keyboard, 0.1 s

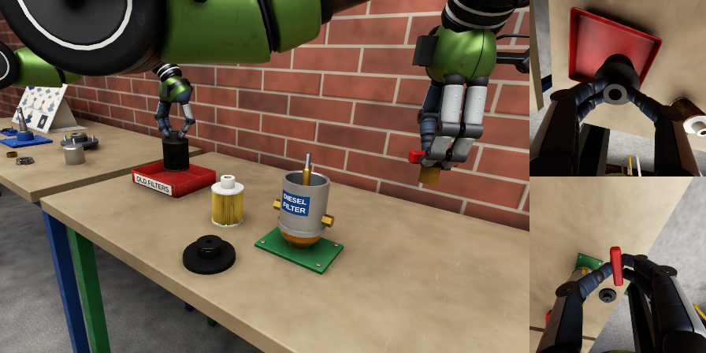R 215 90 361, 0 100 0, -12 0 -99, 8, tips 0 -13 144, 12 11 146, -12 11 146. L -241 184 840, -3 100 1, 93 3 -37, 20, tips 0 18 144, 12 -19 146, -12 -20 146. Camera 343, 2 34 94, 100 -5 0

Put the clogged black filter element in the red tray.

R> x8 L> f6 x15
